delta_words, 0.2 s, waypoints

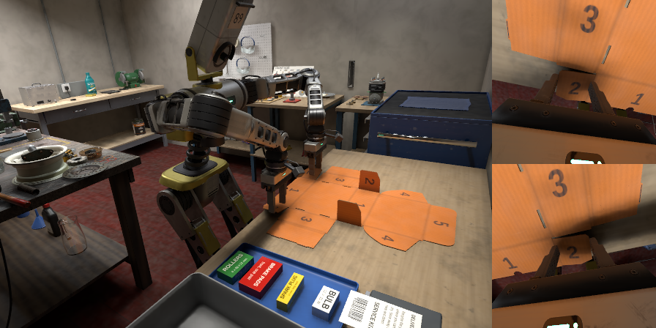R 69 478 837, -1 100 -1, -56 -1 -83, 58. L 243 477 1095, 1 100 1, -56 2 -83, 58. Base. Camera 508, -2 37 93, 100 6 0

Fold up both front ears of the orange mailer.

R right 2 up 1 away 3 tipaway 1 tipright 1 close 1 L left 2 near 3 tipnear 1 tipleft 1 close 2 B500500500
